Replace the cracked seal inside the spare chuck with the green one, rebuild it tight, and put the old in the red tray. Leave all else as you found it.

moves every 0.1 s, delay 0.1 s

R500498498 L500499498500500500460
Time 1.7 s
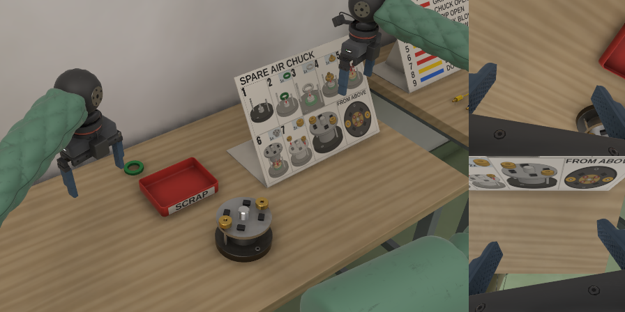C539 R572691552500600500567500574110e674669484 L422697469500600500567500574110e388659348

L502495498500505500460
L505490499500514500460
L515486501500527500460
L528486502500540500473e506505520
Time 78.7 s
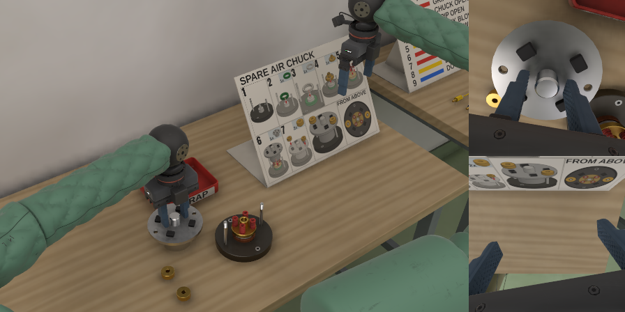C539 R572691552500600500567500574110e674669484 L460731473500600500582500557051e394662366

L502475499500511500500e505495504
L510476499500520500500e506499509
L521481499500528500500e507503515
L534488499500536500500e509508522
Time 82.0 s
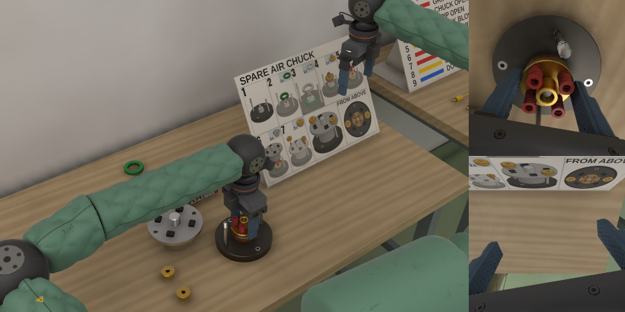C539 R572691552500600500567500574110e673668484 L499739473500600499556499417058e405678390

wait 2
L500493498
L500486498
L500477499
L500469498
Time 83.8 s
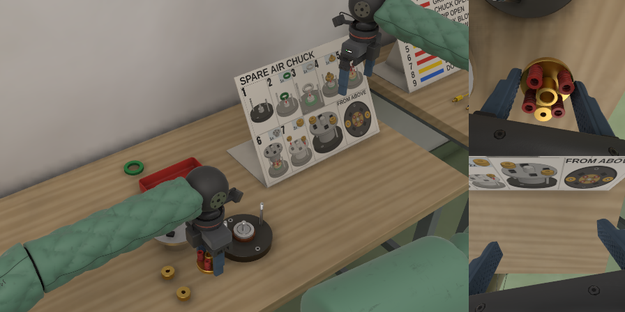C539 R572691552500600500567500574110e674669484 L480739445500600500556500417058e386679362

L499515496e498512503
L500508498e500507504
L500502499
L500499499
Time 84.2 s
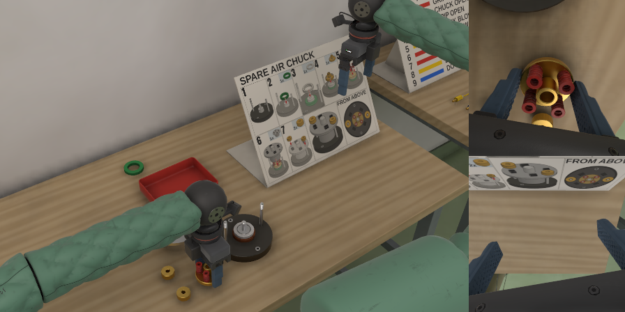C539 R572691552500600500567500574110e674669484 L480745444500600500556500417058e384684362

hold
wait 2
L500502499
L500505499
L500505498
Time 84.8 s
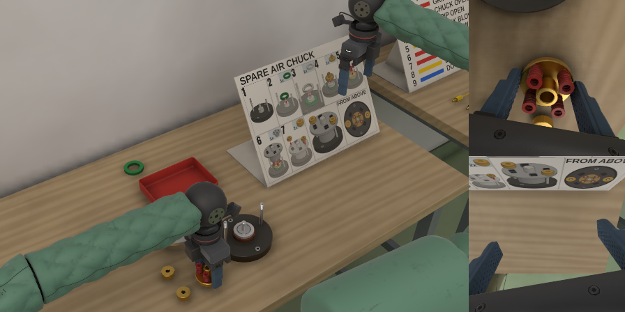C539 R572691552500600500567500574110e674669484 L479747444500600500556500417058e384684362

L500503498501500500512
L500501499
hold
hold
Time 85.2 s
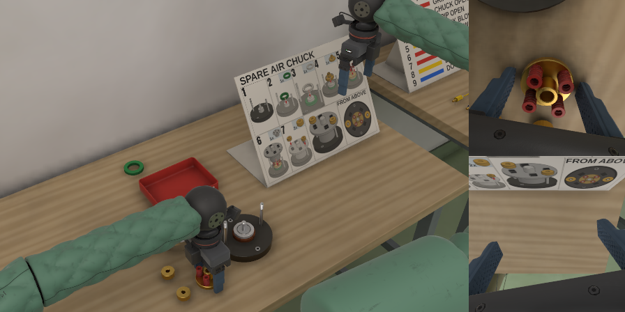C539 R572691552500600500567500574110e674669484 L479748444500600500556500417070e384685362

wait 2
L500493498
L501486498500500500491
L501475499
L501467500
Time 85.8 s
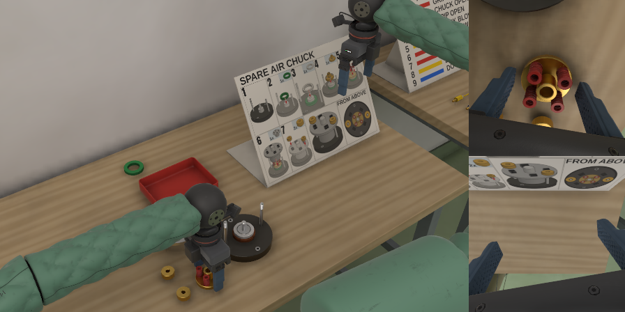C539 R572691552500600500567500574110e674669484 L480746444500600500556500417070e384684362

L504460506e509480506
L510457512e514477513
L516461521e519480523
L521468529e524484532
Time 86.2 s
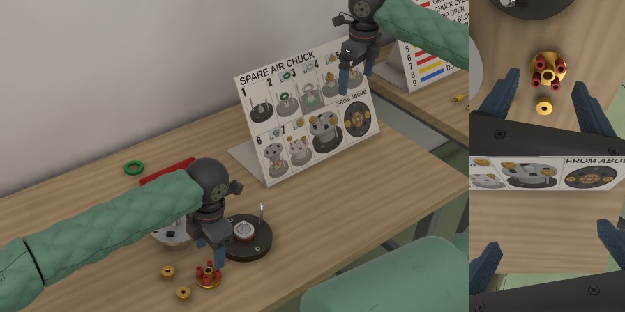C539 R572691552500600500567500574110e674669484 L482730447500600500556500417061e388675363

L525477535e527489538
L526486536e528495539
L525496536e528501540
L523506533e526506537
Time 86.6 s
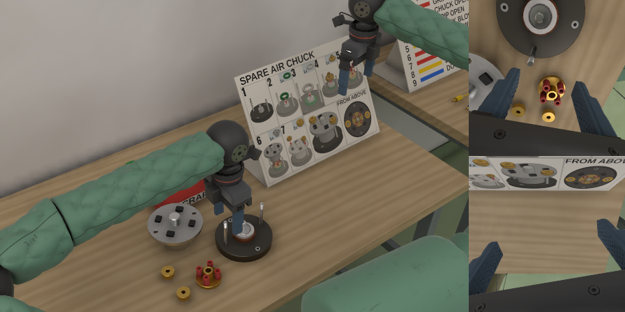C539 R572691552500600500567500574110e673669484 L492720462500600500556500417061e399669377

L516519521e517511527
L509527510
L503528503
L500524500
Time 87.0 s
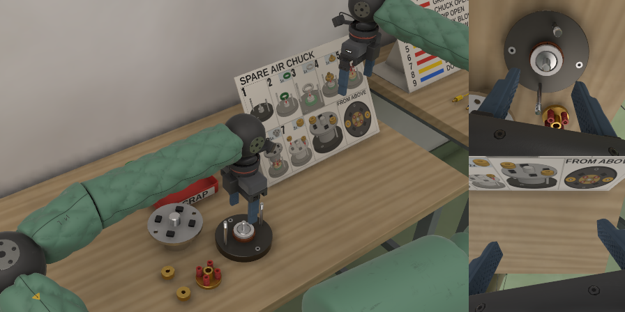C539 R572691552500600500567500574110e673668484 L499727473500600500556500417061e406672388

L500515499
L501508498500499500500
L500503498
L500501499
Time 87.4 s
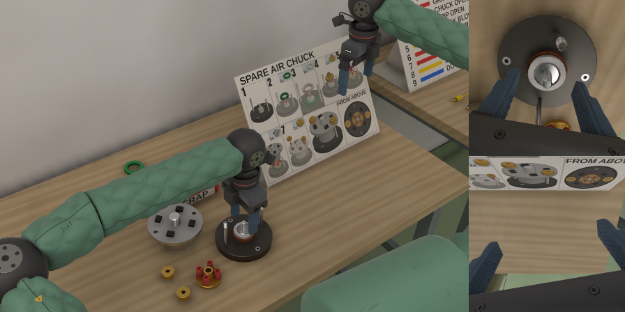C539 R572691552500600500567500574110e674668484 L500735473500600500556500417061e405677389

hold
hold
hold
L500502498
L500506498
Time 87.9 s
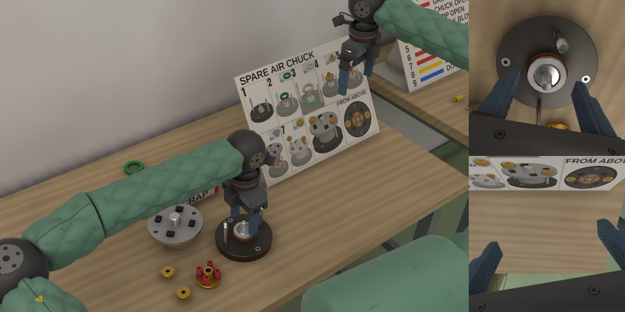C539 R572691552500600500567500574110e673668484 L500736473500600500557500418061e405677389

L500509498
L500509499
L500506499e502504504
L500503498
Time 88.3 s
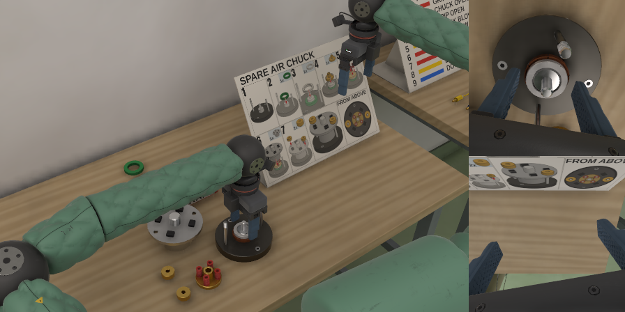C539 R572691552500600500567500574110e673668484 L499740473500600500557500418061e405679390

hold
hold
L500499499500500500484
hold
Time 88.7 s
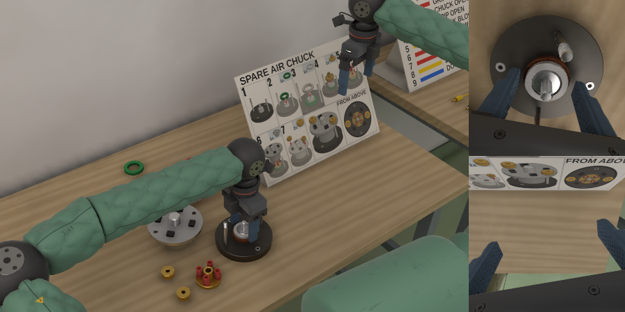C539 R572691552500600500567500574110e673668484 L499741473500600500557500418061e405679390

hold
hold
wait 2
L500491499
L500483499
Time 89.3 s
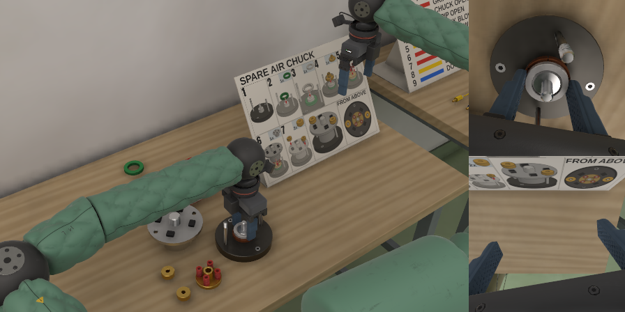C539 R572691552500600500567500574110e673668484 L499741473500600500557500418047e405679390

L500476498
L500471498
L499468498e504487499
L497468496e503487497
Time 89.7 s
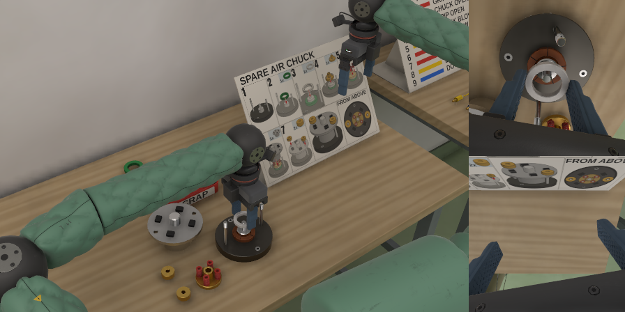C539 R572691552500600500567500574110e673668484 L499730473500600500557500418047e405675389

L486473485e493491487
L474480474e481496474
L465487466e474501466
L462493462e472505462
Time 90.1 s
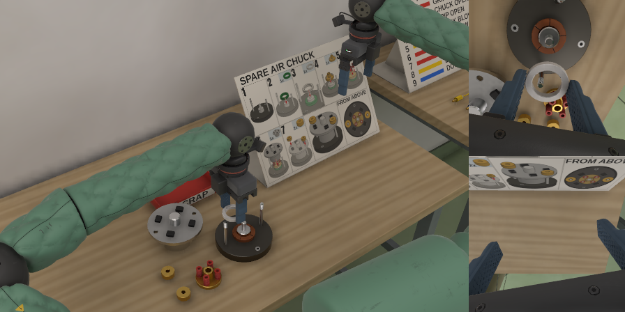C539 R572691552500600500567500574110e673668484 L491720465500600500557500418047e401670380

L461498461e472507459
L460503461e473511458
L460508462e473514456
L462511463e476516458
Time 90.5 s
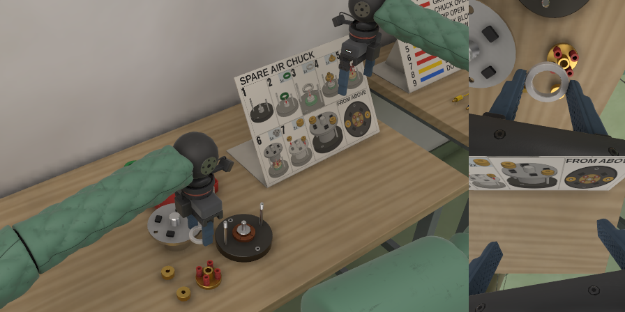C539 R572691552500600500567500574110e674669484 L474721449500600500557500418047e388672361

L463516464e478518458
L464523464e479523458
L470528470e483524465
L475533475e487524472
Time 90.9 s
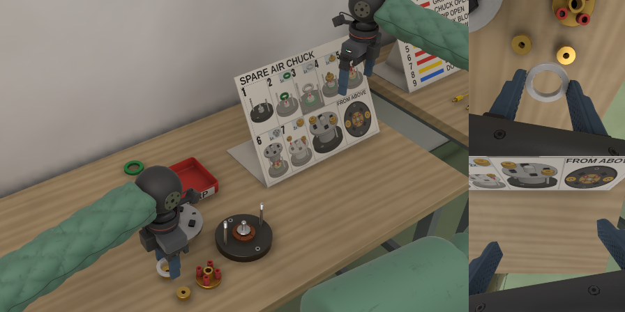C539 R572691552500600500567500574110e674669484 L458730434500600500557500418047e377679340

L484532484e491522484
L491528490e494518492
L497519495
L499510498
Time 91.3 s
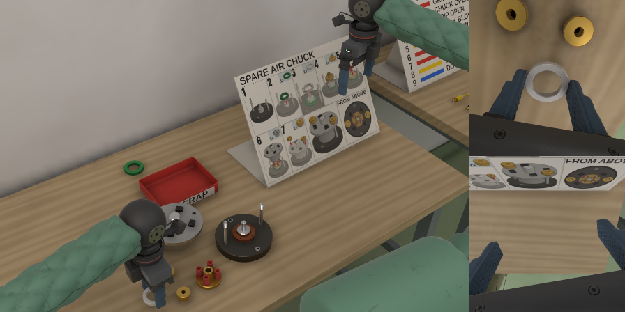C539 R572691552500600500567500574110e674669484 L451743428500600500557500418047e373688330

L500505498
hold
hold
hold
hold
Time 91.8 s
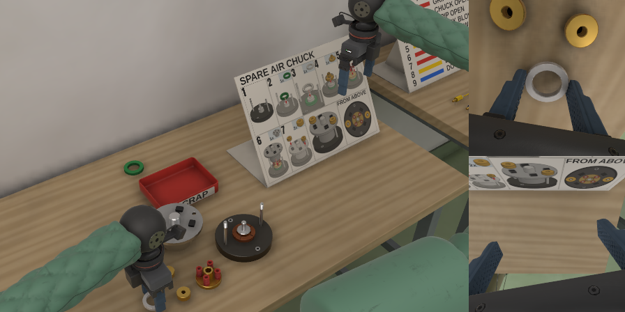C539 R572691552500600500567500574110e674669484 L451745428500600500557500418047e372690330

L500503499
L500506499
L500506499
L500504499500500500514
hold
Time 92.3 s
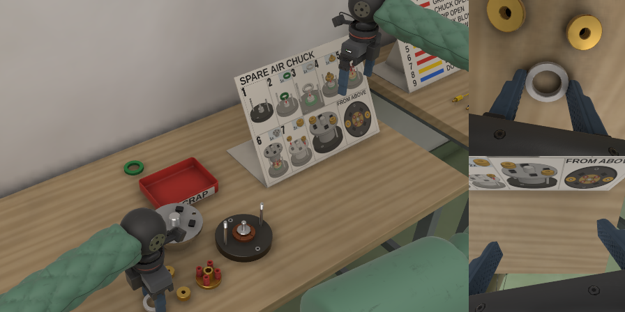C539 R572691552500600500567500574110e674669484 L451748428500600500557500418047e372691330

hold
hold
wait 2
L500493499
L501485500501500500505
